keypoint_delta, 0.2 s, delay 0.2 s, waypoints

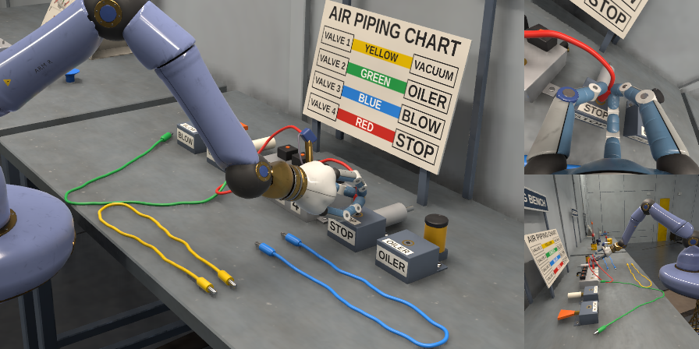R 175 624 1351, 75 38 54, 59 -2 -81, 6, tips 0 -16 146, 7 3 146, -6 7 145. Base. Camera 714, 1 40 92, 100 -1 0

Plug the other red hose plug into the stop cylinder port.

R502514502503500495497500505t500505498i493497496m503495497 B500500500
